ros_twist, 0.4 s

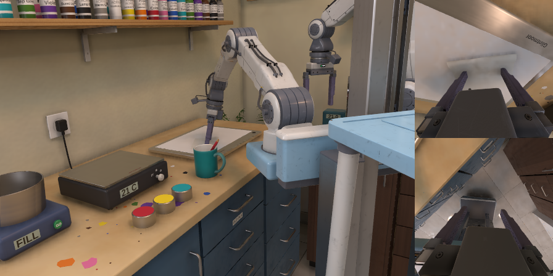R 564 -59 209, 0 0 -100, 0 -100 0, 80. L 836 280 36, 7 20 -98, -95 32 0, 80. Camera -524 551 450, 94 -19 -28, -21 -98 -5

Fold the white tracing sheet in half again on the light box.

right_twist: {linear: {x: 0.000, y: 0.000, z: 0.000}, angular: {x: 0.00, y: 0.00, z: 0.00}}
right_gripper: {position: 0.080}
left_twist: {linear: {x: 0.000, y: -0.001, z: 0.000}, angular: {x: 0.01, y: 0.00, z: 0.00}}
left_gripper: {position: 0.065}
